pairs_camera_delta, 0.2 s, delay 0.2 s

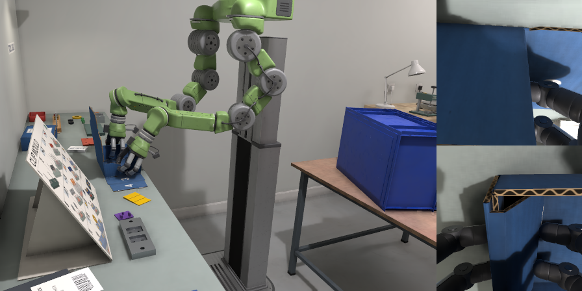R -442 46 1458, -18 96 23, 46 29 -84, 38, tips 18 -21 131, 18 33 131, -18 29 130, -18 -18 131. L -361 100 1282, -57 82 -4, 47 29 -83, 0, tips 18 7 129, 18 -5 129, -18 -7 129, -18 8 129. Base. Camera 505, 5 -95 -29

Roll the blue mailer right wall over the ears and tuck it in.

R: position x=-1 y=+1 z=+2 rotation rx=+0.1 ry=+0.1 rz=-0.1 grip=-2 thumb thumb_x=+0 thumb_y=+2 thumb_z=+0 index index_x=+0 index_y=+0 index_z=+0 middle middle_x=+0 middle_y=-1 middle_z=+0 ring ring_x=+0 ring_y=-2 ring_z=+0 | L: position x=+1 y=+6 z=+2 rotation rx=+0.0 ry=+0.5 rz=-0.7 grip=+1 thumb thumb_x=+1 thumb_y=-14 thumb_z=-10 index index_x=+0 index_y=+22 index_z=-17 middle middle_x=+0 middle_y=+25 middle_z=-20 ring ring_x=+0 ring_y=-24 ring_z=-18 | base forward=+0 left=+0 turn_left=+0.0
